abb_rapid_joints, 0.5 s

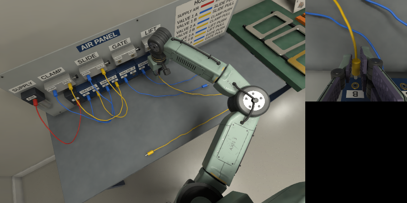R joints 66 108 -82 90 104 -89 26, 772 -168 111, 17 0 -99, -1 100 0, 13. Torso joints 600. Base. Camera 338 38 753, 42 -15 -89, -48 -88 -8
MoveAbsJ [65.7,107.6,-81.7,89.6,103.6,-89.3,25.6], vmax, fine, tool0;
g_MoveTo 12.7;
Set_torso [599.6];
Set_base [0.0,0.0,0.0];

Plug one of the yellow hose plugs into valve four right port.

MoveAbsJ [62.8,106.3,-83.1,86.1,101.8,-88.8,24.4], vmax, fine, tool0;
g_MoveTo 0.0;
Set_base [-0.1,0.0,0.0];
